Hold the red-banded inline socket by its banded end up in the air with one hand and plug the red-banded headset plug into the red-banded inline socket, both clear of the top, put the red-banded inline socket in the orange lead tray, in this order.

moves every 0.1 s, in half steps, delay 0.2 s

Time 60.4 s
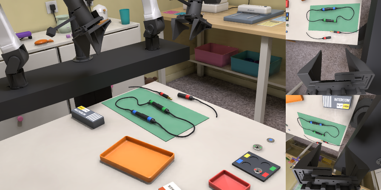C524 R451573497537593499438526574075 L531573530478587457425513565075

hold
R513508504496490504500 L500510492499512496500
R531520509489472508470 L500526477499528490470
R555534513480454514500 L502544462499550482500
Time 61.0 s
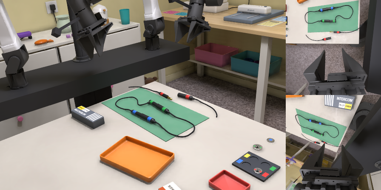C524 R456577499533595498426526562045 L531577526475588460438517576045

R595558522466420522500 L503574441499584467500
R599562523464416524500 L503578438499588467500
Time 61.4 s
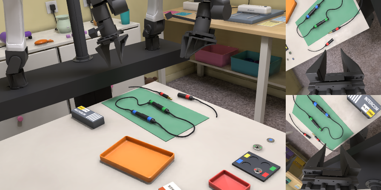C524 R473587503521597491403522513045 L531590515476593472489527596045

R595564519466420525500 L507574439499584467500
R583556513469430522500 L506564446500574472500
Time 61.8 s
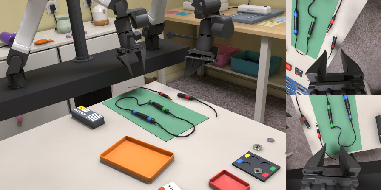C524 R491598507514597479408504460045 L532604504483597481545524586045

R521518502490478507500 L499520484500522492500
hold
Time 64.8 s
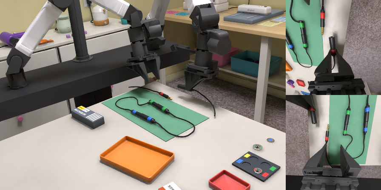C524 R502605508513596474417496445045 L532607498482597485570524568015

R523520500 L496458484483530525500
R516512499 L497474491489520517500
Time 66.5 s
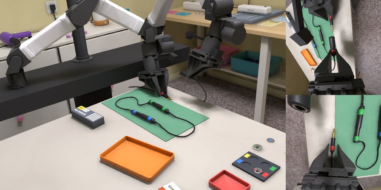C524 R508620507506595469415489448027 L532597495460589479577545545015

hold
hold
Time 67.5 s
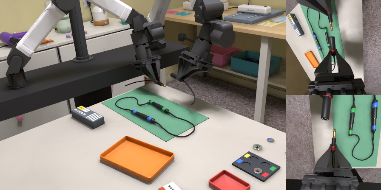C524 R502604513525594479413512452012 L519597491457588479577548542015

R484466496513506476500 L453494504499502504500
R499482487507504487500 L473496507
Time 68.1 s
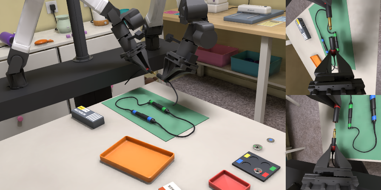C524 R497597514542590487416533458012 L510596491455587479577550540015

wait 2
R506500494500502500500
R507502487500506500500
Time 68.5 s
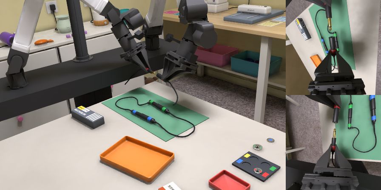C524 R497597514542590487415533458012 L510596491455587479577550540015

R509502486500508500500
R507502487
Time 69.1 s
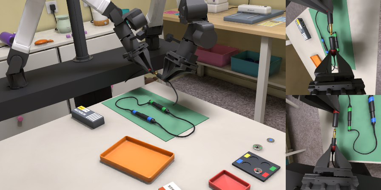C524 R499597511542590485414534461012 L510596491455587479577550540015

R504502490
R506502492
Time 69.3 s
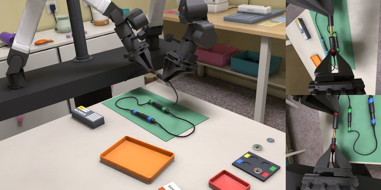C524 R500597510542590485414534461012 L510596491455587479577550540015

R504500493
hold
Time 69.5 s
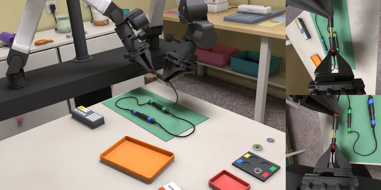C524 R500597509541590486414533462012 L510596491455587479577550540015

hold
hold
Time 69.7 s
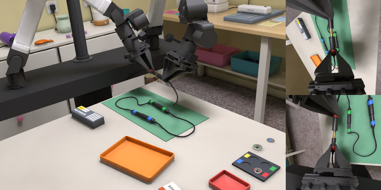C524 R500597509541590485414533461012 L510596491455587479577550540015

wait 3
R503496492 L493496507500500503500
R506494483499500499500 L489494517504502504500
R512488472493502496500 L481492532513502507500
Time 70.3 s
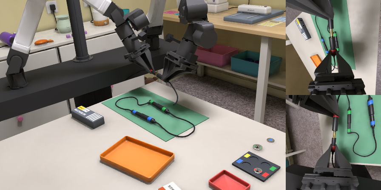C524 R500597509541590486414533461012 L510596491455587479577550540015

R516484459487506493500 L471492551524500513500
R519478451483510489500 L467488566532500516500
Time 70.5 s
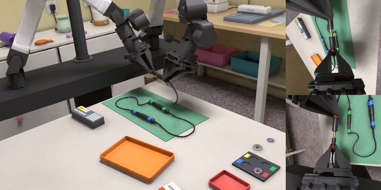C524 R501597508541590486414533461012 L509596491455587478577550539015

R522472439477514486500 L460484579538500519500
R525466428472518483500 L456478594548500523500
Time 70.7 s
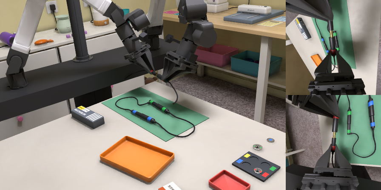C524 R501597507541590486414533461012 L509596491454586479577550539015

R529460415468520479500 L448472610558500527500
R532454401462524476500 L441466625568500532500
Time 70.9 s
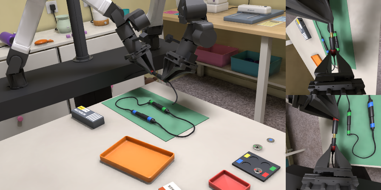C524 R501597506541590486414533461012 L509596492454586479577550539015

R535448390458528474500 L434458641576500534500
R538438379454532470500 L428448658587500540500
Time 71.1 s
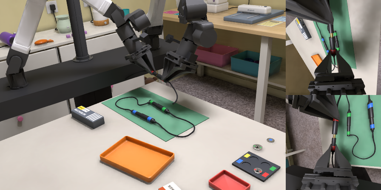C524 R502597504542590485414534461012 L509597491454586479577551538015

R538432373449534469500 L424438668593498543500
R530438394456528473500 L431446649582498537500
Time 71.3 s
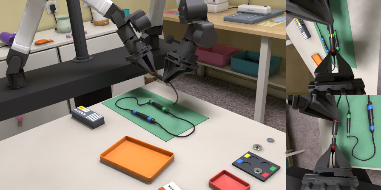C524 R503598502542589484414534462012 L509597492453586481577550538015

R526446418465522479500 L441456625566498530500
R520456438475518483500 L453466600552498524500
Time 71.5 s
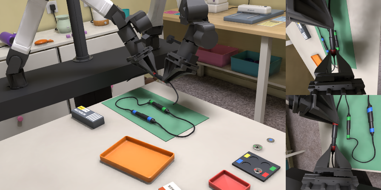C524 R504598501542589484414534461012 L509597491453586481577551539015

R516464456482514487500 L463476576539498517500
R512474472486508491500 L474484551527498513500
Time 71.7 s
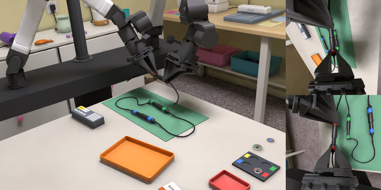C524 R503598502542590486414533461012 L509597491454586479577551538015

R507484487493504496500 L486488523511498506500
R500494506503500500500 L500490494497498500500
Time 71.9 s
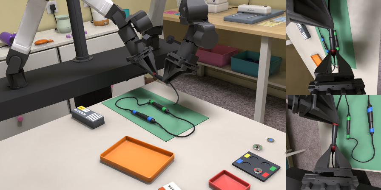C524 R503598502541590486414533461012 L509597490454586479577550538015

R494502523510496504500 L512492469486498494500
R493506524510494504500 L514496466484498493500
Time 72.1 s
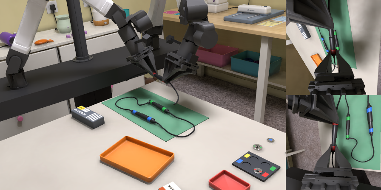C524 R503598503540591487414532460012 L510596489455586477578550538015

R494504517 L512496472
R499500507504500501500 L503496489496498499500
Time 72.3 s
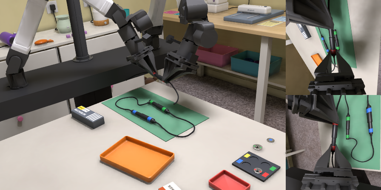C524 R503598504540591488414532460012 L510596489455586476578550537015

R501496499501502499500 L497496503501500501500
R503496497500502497500 L496496504503500503500
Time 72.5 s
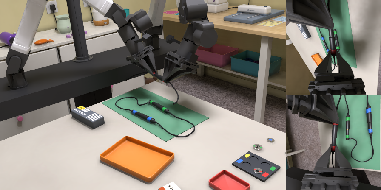C524 R503597503540591488414532460012 L510596489456586476578550537015

L496496504
hold
hold
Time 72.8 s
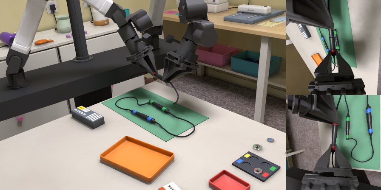C524 R503597503540591487414532460012 L510596489455586477578550537015

R503498503501500499522
hold
hold
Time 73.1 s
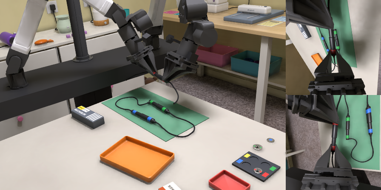C524 R503597503540591487414532460018 L510596489455586477578550537015

hold
L497496503
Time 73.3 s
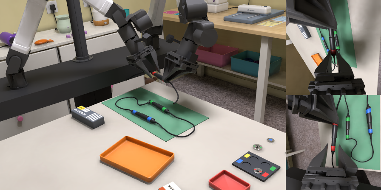C524 R503597503540591487414532460034 L510596489455586477578550538015

hold
R494486506
R482466515
R459450521
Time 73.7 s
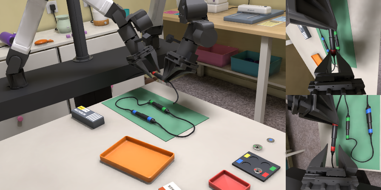C524 R503597503540591487414532460034 L510596489455586477578550538015

R436446526
R421450525 L492498483500492503500
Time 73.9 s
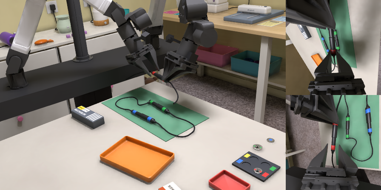C524 R501593505541590487415533460034 L510596489455586477578550538015

R415454522 L482498453497482506500
R429466516 L475498421496470507500
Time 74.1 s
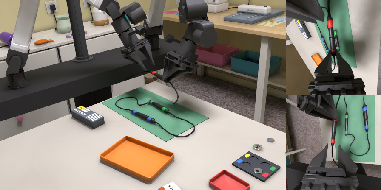C524 R495588507541590488415533460034 L510596489455586477578550538015

R458480508 L468500399493462510500
R480492503 L465500388493458510500
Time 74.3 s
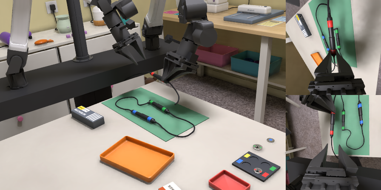C524 R487584509541590488415534460034 L508596484456586473574552543015

R493498499500502500500 L464500384493456510500
L465500380493456510500
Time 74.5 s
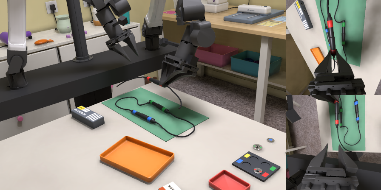C524 R484583510541590488415533460034 L505596474458584466567555550015

L470502378493456510500
L471502377491456511500
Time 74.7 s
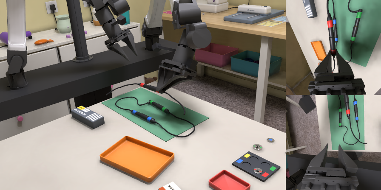C524 R484583510541590488415533460034 L502596463461582458557558558015

L470502378491456511500
L470500378493456510500
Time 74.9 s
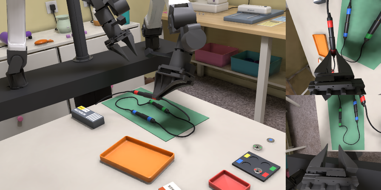C524 R484583510541590488415533460034 L499596452465579451547561564015

L471500377493456510500
L474510382493458510500
